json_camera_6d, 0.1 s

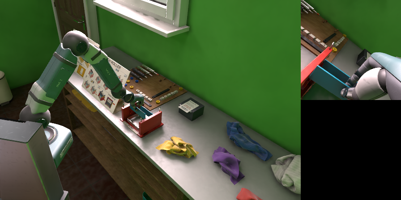R -73 50 1445, 2 72 69, 81 -42 42, 0, tips 15 38 124, 17 52 126, 6 45 64. Base. Camera 1890, 2 -80 -59
{"arm": {"position": [-0.073, 0.050, 1.445], "rotation": [-0.591, -0.548, 0.592, 0.806, -0.420, 0.417], "gripper": 0.000, "thumb": [0.015, 0.038, 0.124], "index": [0.017, 0.052, 0.126], "middle": [0.006, 0.045, 0.064]}, "base": [0.000, 0.000, 0.000]}

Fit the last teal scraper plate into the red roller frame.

{"arm": {"position": [-0.073, 0.060, 1.452], "rotation": [-0.589, -0.549, 0.593, 0.808, -0.419, 0.415], "gripper": 0.000, "thumb": [0.016, 0.044, 0.122], "index": [0.017, 0.047, 0.124], "middle": [0.007, 0.045, 0.064]}, "base": [0.000, 0.000, 0.000]}
